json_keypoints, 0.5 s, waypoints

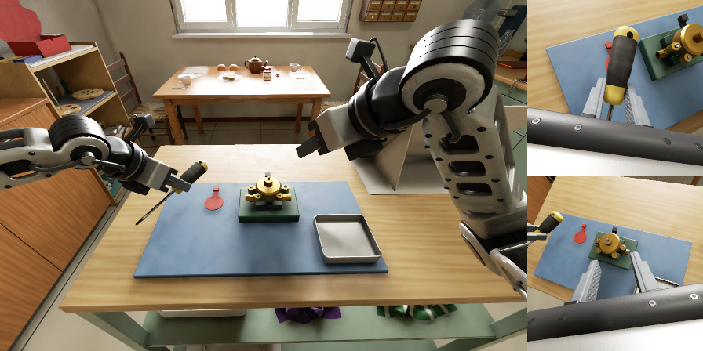R 438 -131 270, 61 27 -74, 41 -91 0, 44. L 507 148 142, 43 -38 -82, -60 -80 6, 27. Base. Head -6 40. Camera 125 -8 478, 76 -8 -65, -10 -100 0
{"right": {"points": [365.0, -163.8, 359.0, 425.3, -101.7, 269.9, 451.4, -160.2, 269.7]}, "left": {"points": [455.4, 194.0, 240.3, 492.7, 129.5, 143.3, 521.0, 167.1, 140.6]}, "base": [0.0, 0.0, 0.000], "head": [-0.099, 0.704]}

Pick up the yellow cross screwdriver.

{"right": {"points": [368.0, -159.8, 363.8, 423.8, -89.8, 277.8, 450.2, -147.9, 271.5]}, "left": {"points": [449.5, 184.8, 266.6, 470.2, 96.6, 185.7, 504.1, 111.7, 186.4]}, "head": [-0.100, 0.704]}
